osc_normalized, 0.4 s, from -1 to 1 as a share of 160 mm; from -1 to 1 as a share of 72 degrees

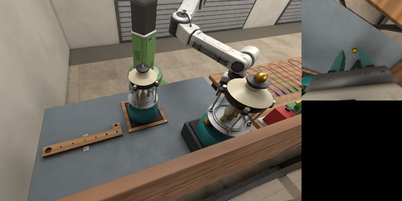R 744 -372 121, -1 1 -100, 100 9 -1, 43. Base. Camera 726 -1026 637, -37 55 -75, 80 60 4

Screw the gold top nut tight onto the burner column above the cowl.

[0.033, -0.260, -0.330, 0.000, 0.000, 0.000, 0.08, 0.000, 0.000, 0.000]
